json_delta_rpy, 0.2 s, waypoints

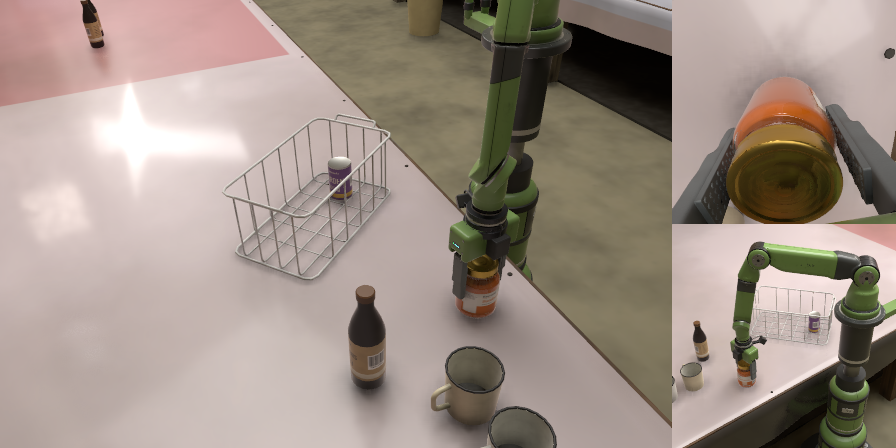R 265 305 51, 0 -1 -100, -99 -15 0, 71. Camera 705 900 723, -24 -77 -59, -94 34 -6

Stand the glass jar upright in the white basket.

{"arm": {"position": {"x": -0.1, "y": 0.2, "z": 17.1}, "rotation": {"roll": -0.3, "pitch": -0.2, "yaw": -0.5}, "grip": 0.59}}
